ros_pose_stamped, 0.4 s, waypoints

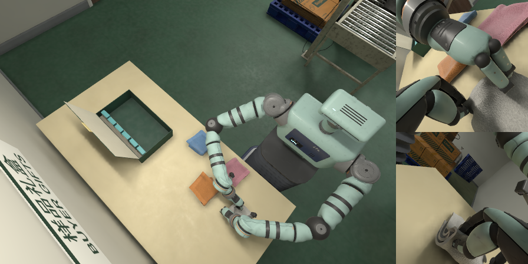R 465 -48 47, -1 14 -99, 0 99 14, 5, tips 13 34 103, 17 51 105, 3 52 105. L 543 -46 45, 0 16 -99, 0 99 16, 0, tips 10 -39 101, 15 -50 105, 4 -43 102. Base. Camera 766 -162 1257, -34 -23 -91, -69 72 7
right_pose: {position: {x: 0.4650, y: -0.0477, z: 0.0468}, orientation: {x: 0.002, y: -0.997, z: -0.072, w: 0.003}}
right_gripper: {position: 0.0047}
right_thumb: {thumb_x: 0.0125, thumb_y: 0.0341, thumb_z: 0.1026}
right_index: {index_x: 0.0170, index_y: 0.0506, index_z: 0.1047}
right_middle: {middle_x: 0.0029, middle_y: 0.0523, middle_z: 0.1045}
left_pose: {position: {x: 0.5435, y: -0.0460, z: 0.0454}, orientation: {x: -0.002, y: -0.997, z: -0.080, w: 0.003}}
left_gripper: {position: 0.0000}
left_thumb: {thumb_x: 0.0098, thumb_y: -0.0385, thumb_z: 0.1013}
left_index: {index_x: 0.0146, index_y: -0.0502, index_z: 0.1053}
left_middle: {middle_x: 0.0037, middle_y: -0.0431, middle_z: 0.1021}
base: {forward: 0.0000, left: 0.0000, turn_left: 0.000}

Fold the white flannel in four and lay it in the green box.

right_pose: {position: {x: 0.4646, y: -0.0606, z: 0.0313}, orientation: {x: 0.002, y: -0.998, z: -0.062, w: 0.002}}
right_gripper: {position: 0.0000}
right_thumb: {thumb_x: 0.0155, thumb_y: 0.0561, thumb_z: 0.0916}
right_index: {index_x: 0.0164, index_y: 0.0343, index_z: 0.0977}
right_middle: {middle_x: 0.0038, middle_y: 0.0455, middle_z: 0.1011}
left_pose: {position: {x: 0.5443, y: -0.0584, z: 0.0308}, orientation: {x: -0.001, y: -0.998, z: -0.070, w: 0.000}}
left_thumb: {thumb_x: 0.0157, thumb_y: -0.0569, thumb_z: 0.0913}
left_index: {index_x: 0.0170, index_y: -0.0308, index_z: 0.0971}
left_middle: {middle_x: 0.0036, middle_y: -0.0412, middle_z: 0.1011}
